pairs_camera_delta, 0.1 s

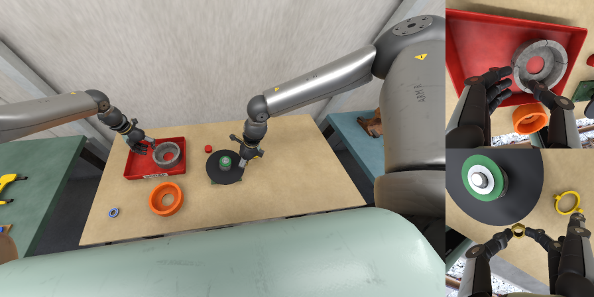R 106 60 684, 0 55 83, 56 -69 46, 17, tips 0 -20 143, 23 88 140, 0 14 146, -23 78 145. L -376 -2 760, 21 52 83, 97 -22 -11, 27, tips 0 23 145, 23 -21 147, 0 -21 147, -23 -21 146. Base. Head -7 56. Camera 741, 0 -55 -83

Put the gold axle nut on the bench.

R: position x=+39 y=+22 z=+22 rotation rx=+0.0 ry=+5.9 rz=+8.9 grip=-15 thumb thumb_x=+0 thumb_y=+28 thumb_z=-14 index index_x=+0 index_y=+0 index_z=+0 middle middle_x=+0 middle_y=-46 middle_z=-33 ring ring_x=+0 ring_y=+1 ring_z=+0 | L: position x=+0 y=+0 z=+0 grip=+1 thumb thumb_x=+0 thumb_y=+0 thumb_z=+0 index index_x=+0 index_y=+1 index_z=+0 middle middle_x=+0 middle_y=+0 middle_z=+0 ring ring_x=+0 ring_y=+0 ring_z=+0 | base forward=+0 left=+0 turn_left=+0.0 | head pan=-0.1 tilt=-0.1
